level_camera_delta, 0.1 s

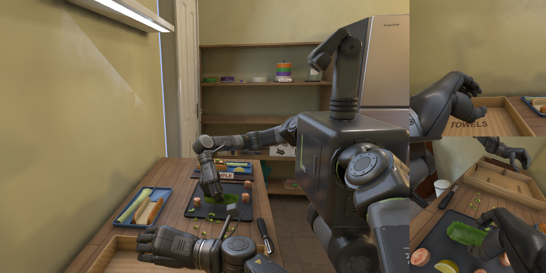R 54 484 907, 37 93 -6, -17 0 -99, 35, tips 15 20 124, 24 70 126, 6 71 126, -10 41 62, -21 39 56. L -125 401 525, -55 57 61, 80 58 18, 29, tips 15 -25 125, 21 -69 126, 4 -69 125, -12 -70 121, -27 -72 109. Base. Camera 1404, 0 26 97, 100 2 0

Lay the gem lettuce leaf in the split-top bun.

R480474498500513500485t500505499i500498500m500497499r499501498l500501499 L500500500500500500501t500500500i500500500m500500500r500501500l500500500
